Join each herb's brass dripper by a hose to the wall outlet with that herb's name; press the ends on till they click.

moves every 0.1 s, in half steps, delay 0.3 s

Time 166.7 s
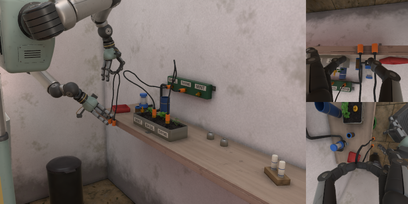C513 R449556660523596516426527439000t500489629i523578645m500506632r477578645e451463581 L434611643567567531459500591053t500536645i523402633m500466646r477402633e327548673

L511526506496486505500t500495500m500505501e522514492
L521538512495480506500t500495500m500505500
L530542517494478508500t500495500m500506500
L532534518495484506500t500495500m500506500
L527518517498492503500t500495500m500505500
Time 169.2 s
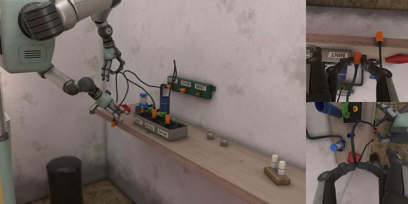C513 R449556660523596516426527439000t500489629i523578645m500506632r477578645e451463581 L451604636560572535448501585012t500516644i523411640m500486646r477411640e348553669

L574462500504520495500i500504502r500504502
L579466504504520495500
L573468505502518494500i500505502r500505502
L560474505502516494500
L543478504502512497500i500503501r500503501
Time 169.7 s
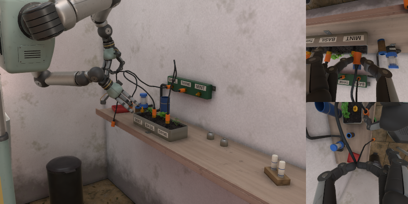C513 R449556660523596516426527439000t500489629i523578645m500506632r477578645e451463581 L469591633568569525465500594012t500516644i523416643m500486646r477416643e348563656

L521488499501506498500
L507492498
L501496498
hold
hold
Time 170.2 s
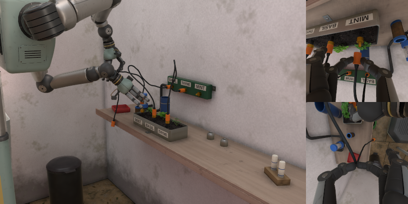C513 R449556660523596516426527439000t500489629i523578645m500506632r477578645e451463581 L482586634572567518475500597012t500516644i523421644m500486646r477421644e355568645

L500502500498500499500
L498506503497500498500
L498512503496500499500
L499514504496500499500
L499516502
L498518499
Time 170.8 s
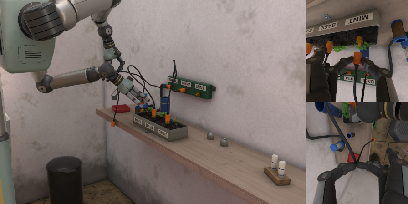C513 R449556660523596516426527439000t500489629i523578645m500506632r477578645e451463581 L482586635572567518475501597012t500516644i523421644m500486646r477421644e354569644

L498514499
L498510496
L498508496
hold
L497502498
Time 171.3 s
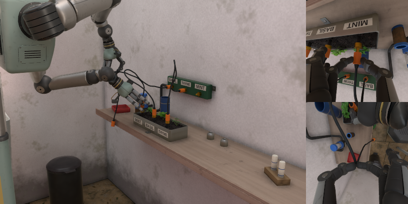C513 R449556660523596516426527439000t500489629i523578645m500506632r477578645e451463581 L482591636573567516475503597012t500516644i523421644m500486646r477421644e352569644

hold
hold
L498504499
L498506499
L497512498
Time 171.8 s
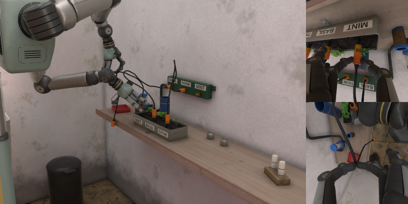C513 R449556660523596516426527439000t500489629i523578645m500506632r477578645e451463581 L481592636573567516475503597012t500516644i523421644m500486646r477421644e352569644

L497516498
L497516498
L497518498
L498516499
L497512498
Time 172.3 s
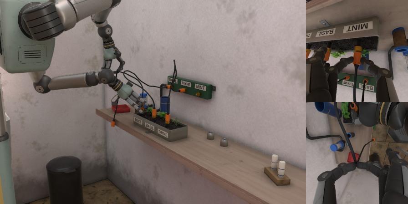C513 R449556660523596516426527439000t500489629i523578645m500506632r477578645e451463581 L481594636573566516475504597012t500516644i523421644m500486646r477421644e351569644

L497512498
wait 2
L497510498t500486494m500523489
L497506498t500501500m500501500
L497504498m500500501
L497502498m500501500
Lt500501500m500501499
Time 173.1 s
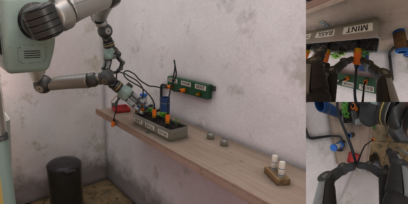C513 R449556660523596516426527439000t500489629i523578645m500506632r477578645e451463581 L482595636573566516475504597012t500516644i523421644m500486646r477421644e351569645

L500494497m500500499
L495490496t500505500i500498499m500497499r500498499
L485484493t500509500i500488494m500491499r500488494
L465482490t500512500i500486492m500488499r500486492
L446484485500498500500t500513501i500486492m500488500r500486492
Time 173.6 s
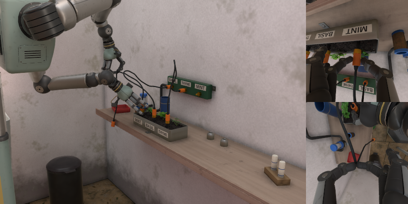C513 R449556660523596516426527439000t500489629i523578645m500506632r477578645e451463581 L481595636573567516475503597018t500518644i523421644m500483647r477421644e351569644

L431500478502494501500t500513500i500487491m500489500r500487491
L420516475502490501500t500508500i500490492r500490492e452482541
L417530472502490501500e463476547
L414538472503490500500i500496496r500496496e478474544
L416540484504488501500
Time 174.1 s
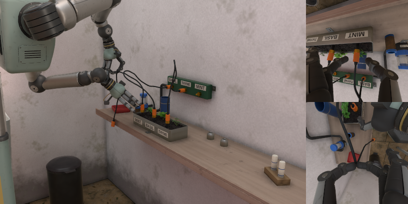C513 R449556660523596516426527439000t500489629i523578645m500506632r477578645e451463581 L470592633572567518473503596045t500532645i523403635m500469646r477403635e342568648

L422538499503486502500
L428536522502488501500
L438534545503490500500
L447528557
L455524559500496500500
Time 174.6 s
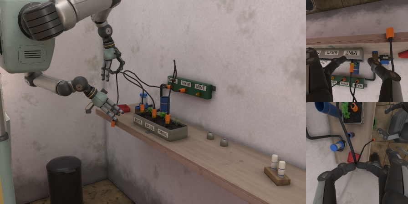C513 R449556660523596516426527439000t500489629i523578645m500506632r477578645e451463581 L447602629569567526464501593053t500536645i523401632m500465646r477401632e334562658

L471516543500498500500
L483510522
L492504507
hold
hold
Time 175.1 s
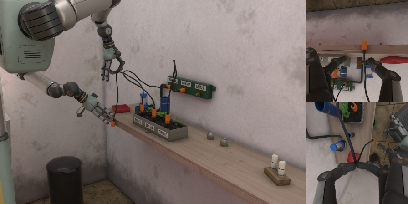C513 R449556660523596516426527439000t500489629i523578645m500506632r477578645e451463581 L434610643568567530459500591053t500536645i523401632m500465646r477401632e320554665

hold
hold
hold
L504508501496496505500t500497500m500503500
L509522505493490509500t500495500m500505500
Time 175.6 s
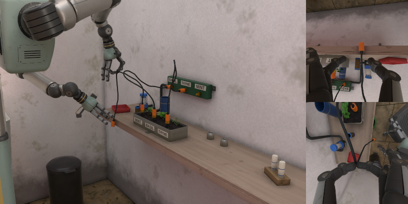C513 R449556660523596516426527439000t500489629i523578645m500506632r477578645e451463581 L433611644568567530459500591053t500536645i523401632m500465646r477401632e318553666

L517538511489484517500
L522548517485480522500t500495500m500505500
L528542522488482518500t500495500m500505500
L528530522492488514500t500495500m500505500
L523514516495494506500t500495500m500505500
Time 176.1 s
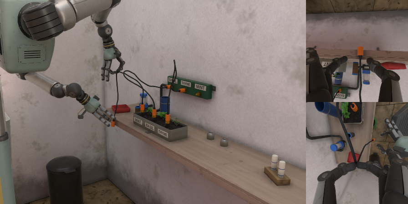C513 R449556660523596516426527439000t500489629i523578645m500506632r477578645e451463581 L435616646561573531453502588046t500533645i523401632m500469646r477401632e321555665

L514504508t500495500m500505500
L506498502t500495500m500505500
Lt500495500m500505500
L501500498t500495500m500505500r500497497
Lt500495500m500505500
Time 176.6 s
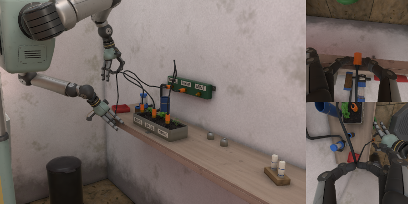C513 R449556660523596516426527439000t500489629i523578645m500506632r477578645e451463581 L441623651550581531444503583033t500527645i523401632m500476646r477401632e326561658

Lt500495500m500505500
Lt500495500m500505500
Lt500495500m500505500
Lt500496499i500497497m500507498
Lt500486494i500499499m500523489r500499500
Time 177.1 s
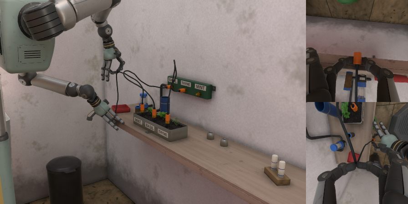C513 R449556660523596516426527439000t500489629i523578645m500506632r477578645e451463581 L441623652550581531444503583019t500520645i523401632m500483646r477400632e326561658

Lt500476488i500502502m500536478r500503502
Lt500473485i500505504m500539474r500506505
L500498497t500473485i500506504m500539474
Rt500505497m500490493 Lt500473486i500506504r500506505
Rt500493509i500506497m500503506r500506497 Li500505504r500507506
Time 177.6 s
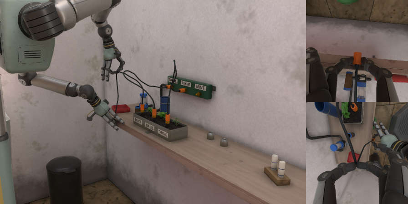C513 R449556660523596516426527439000t500489629i523578645m500506632r477578645e451463581 L441623652550581531444503583013t500517644i523403634m500486646r477400632e326561658

Rt500464519i500514492m500538518r500517490 Li500507504r500509506
Rt500440516i500523485m500560516r500518489
Rt500443506i500519487m500559506
Rt500452493m500537497r500511491 Li500504502m500540474r500506504
Ri500505496m500517496 Li500505502
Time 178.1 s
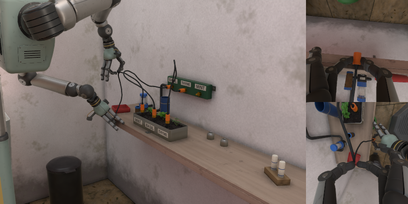C513 R449556660523596516426527439014t500482638i523583643m500513641r477584642e451463581 L441623651551581531444503583012t500516644i523411640m500486646r477404635e326561658

Rt500492497
Rt500503501r500503498 Li500504502
hold
Rt500504502
Rt500502501
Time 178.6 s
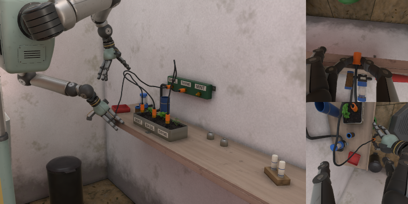C513 R449556660523596516426527439126t500418642i523603629m500573647r477601630e451463581 L441623651551580530445504583012t500516644i523420644m500486646r477407637e326561658

Le518488522
Le529474544
Le534468547
Le536468544
Le537468540
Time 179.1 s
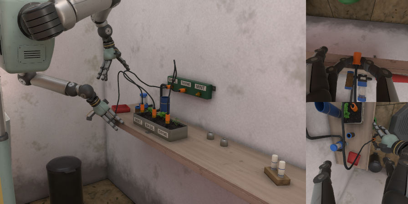C513 R449556660523596516426527439126t500424645i523603629m500573647r477603629e451463581 L441623651552580530445504583012t500516644i523422645m500486646r477408637e327560660

Le538468536
Le539468531
Le540470530
L499504504e542470528
Le542470524
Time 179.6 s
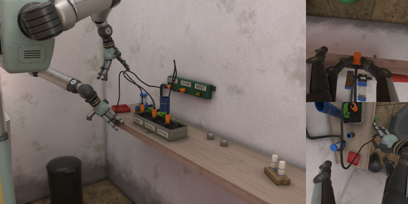C513 R449556660523596516426527439126t500424645i523603629m500573647r477603629e451463581 L441623651552580530445504584012t500516644i523422645m500486646r477408638e334550673

Le545468521
Le547468518
R500498497 Le547470515
R498488496 L496502502e534480509
R498476496 L491498498e513496500
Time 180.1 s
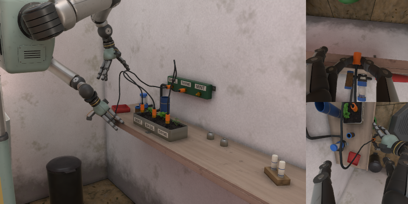C513 R449556660523596516426527439126t500424645i523603629m500573647r477603629e451463581 L441623651552580530445504584012t500516644i523422645m500486646r477408638e344540681

R497456495 L485492493
R493436492e488458490 L482484488
R490424490e484454488 L482468491
R490418490 L485450496503500502500
R492418491e477452487 L493426512505506504500
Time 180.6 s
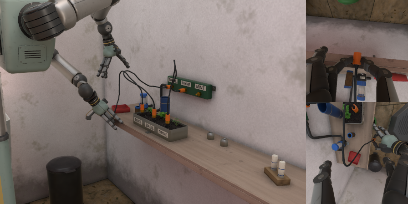C513 R449551660523596516426527439126t500424645i523603629m500574647r477603629e451460580 L440622651551580530445504583012t500516644i523422645m500486646r477413641e349534685

R493418492e470444486 L502404527507516503500
R492420491e470450486 L507390539515528504500
R494422488e467448481 L511384544519538505500
R510434472501500498500e487454469 L516384541522542508500
R529450451e518464455 L527386534523544506500
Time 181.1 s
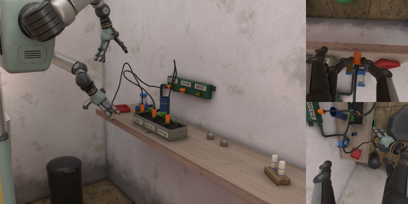C513 R447529658523596516426527439126t500424645i523603629m500574647r477603629e446445575 L437605653551580530449500586012t500516644i523422645m500486646r477416643e343532686

R554470426502500497500 L543386529526546506500e512434523
R573488405504500495500 L554390525526546506500e523432519
R582496394504500495500 L558390523527544504500e524440514
R585498391502500494500 L559388522527544501500e520448511
R585498391502502494500 L562390519527544501500
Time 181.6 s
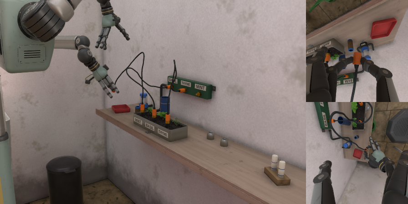C513 R454514646525595517427530439126t500424645i523603629m500574647r477603629e452432557 L445571665559577524491476597012t500516644i523422645m500486646r477416643e345511694

R579498394 L561402513527544501500
R582498391502500497500 L575416496528544500500
R583498387e536512385 L588436473531542499500
R581498386500500497500e523514388 L599454453532542498500
R580498384e518522391 L603466442532542498500
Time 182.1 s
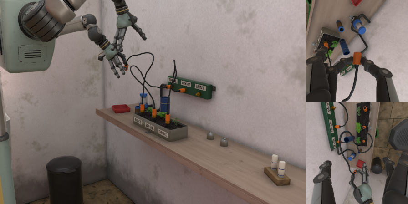C513 R475513620528594520427534440126t500424645i523603629m500574647r477603629e466431534 L460545670566573518528454585012t500516644i523422645m500486646r477416643e351500696

R576498386e514528393 L604472437532540495500
R573498387e508532397 L602472436532540495500
R573498387e502536402 L595478430532540495500
R573498387e497540408 L588484422533538493500
R574496388e493542415 L582492414536538493500
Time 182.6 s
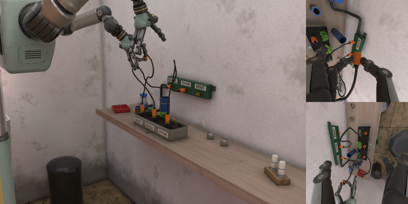C513 R500514586529593521428536440126t500424645i523603629m500574647r477603629e473438494 L491532656573567511556431546012t500516644i523422645m500486646r477416643e379495687

R574496388e490542426 L578494406536540493500
R567498397 L575498404535538492500
R562498406498502499500 L575500404536536490500
R545498431 L571506405536536490500
R524498460 L568514409536536490500
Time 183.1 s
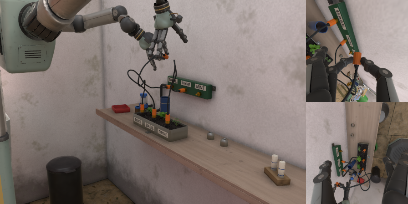C513 R519514558529593521428536440126t500424645i523603629m500574647r477603629e471448474 L514529636578562504562422503012t500516644i523422645m500486646r477416643e396491676

R507496485 L561536421534532489500
L551560433532530489500
L537586453525522492500
L524604473515514494500
L509616495507506498500
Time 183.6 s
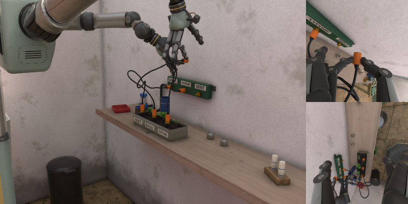C513 R530514541529594521428535440126t500424645i523603629m500574647r477603629e469454465 L535533610583555497549425456012t500516644i523422645m500486646r477416643e413489657

L499620514501502498500
L492602527
L489580527
L489550520
L494522511
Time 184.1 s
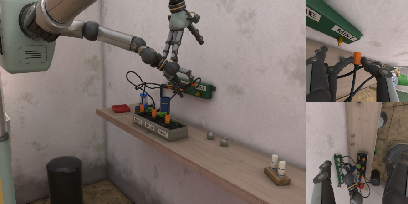C513 R530514541529594520428535440126t500424645i523603629m500574647r477603629e469454466 L542561604585553494540430441012t500516644i523422645m500486646r477416643e417502648

L496506505
hold
R497498500
hold
hold
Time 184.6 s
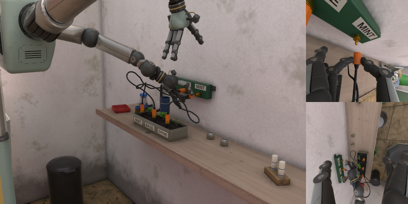C513 R529514541529593520428535440126t500424645i523603629m500574647r477603629e469454466 L541574608585552494540429441012t500516644i523422645m500486646r477416643e416508647

hold
L494496501
R493498505 L492496504
hold
hold
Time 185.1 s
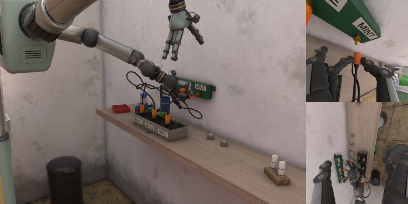C513 R530514541529593520428535440126t500424645i523603629m500574647r477603629e469454466 L541574608585553494540429441012t500516644i523422645m500486646r477416643e416508648

hold
hold
L499498504
L504498508499498502500
L507496513
L510496516499498502500
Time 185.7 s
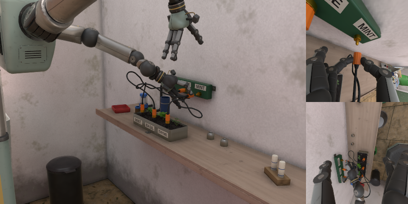C513 R529514542529593520428535440126t500424645i523603629m500574647r477603629e470454466 L540573608585553494540429441012t500516644i523422645m500486646r477416643e415508648

L513496516499498502500
L513498513499498502500
L510496510
L508496509
L507496508
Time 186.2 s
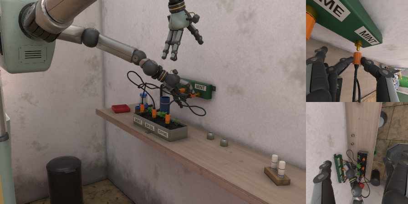C513 R529514542529593520428535440126t500424645i523603629m500574647r477603629e470454466 L544573612584554495542429443012t500516644i523422645m500486646r477416643e417508646

L503498505
hold
hold
hold
hold
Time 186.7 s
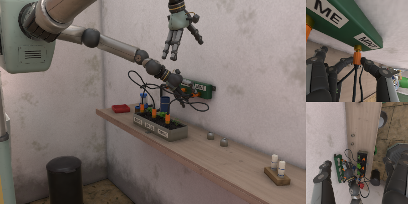C513 R529514542529593520428535440126t500424645i523603629m500574647r477603629e470454466 L546573613584554495542430443012t500516644i523422645m500486646r477416643e418509643

hold
hold
L502498507
L504498508
L507496511
L510496513
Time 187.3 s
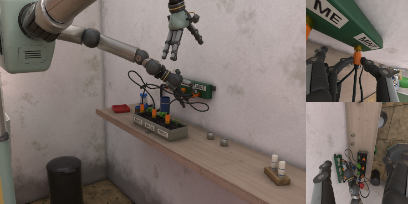C513 R529514542529593520428535440126t500424645i523603629m500574647r477603629e470454466 L546573613584554495542430443012t500516644i523422645m500486646r477416643e418509643

L512496514
L515496517
L510496513
L507496513
hold
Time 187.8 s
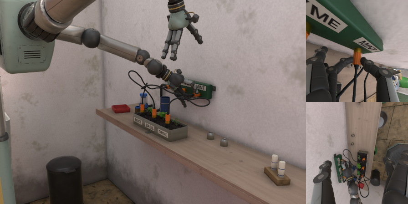C513 R529514542529593520428535440126t500424645i523603629m500574647r477603629e470454466 L548574614584555495542430443012t500516644i523422645m500486646r477416643e419509641

hold
L504496511
L501496508
L499496507
L496496505
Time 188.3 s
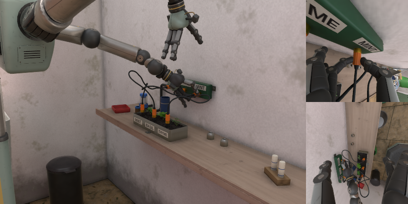C513 R529514542529593520428535440126t500424645i523603629m500574647r477603629e470454466 L548574614584555495542430443012t500515644i523422645m500486646r477416643e419509640

hold
R494496501
hold
hold
Lt500492496i500501500m500521490
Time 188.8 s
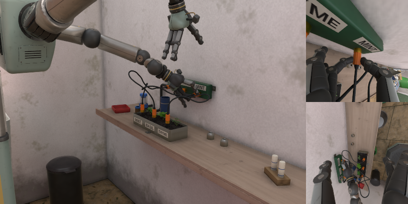C513 R529514542529594520428535440126t500424645i523603629m500574647r477603629e470454466 L548574614584554495542430443012t500516644i523422645m500486646r477416643e419509641

Lt500516500m500492499
Lt500515499m500493498
Lt500515498
Lt500513500m500489501
Lt500506501m500488502
Lt500501502
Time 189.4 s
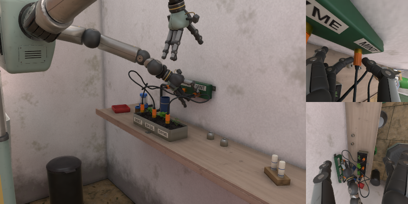C513 R529514542529594520428535440126t500424645i523603629m500574647r477603629e470454466 L548573615584554496543430443024t500524644i523423645m500483645r477416643e418509641

Lm500495501
hold
hold
hold
L490486497
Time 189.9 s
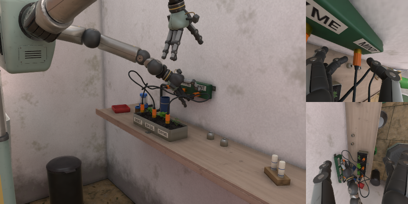C513 R529514542529593520428535440126t500424645i523603629m500574647r477603629e469454466 L548573615584554495542430443046t500533645i523423645m500469646r477416643e418509641

L484472495
L477454494
L469436493
L468418489
L469406488
L466394488
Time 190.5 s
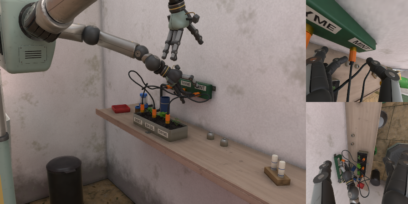C513 R529514542529594520428535440126t500424645i523603629m500574647r477603629e469454466 L545566614584554496542429443046t500533645i523423645m500469646r477416643e417505646

L463390488
L461392492
L459398493
L464424494
L473444496
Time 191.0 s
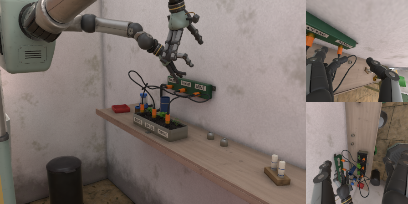C513 R529514542529594520428535440126t500424645i523603629m500574647r477603629e469454466 L536539610584554495542429443046t500533645i523423645m500469646r477416643e413491656

L486472499
hold
hold
hold
hold
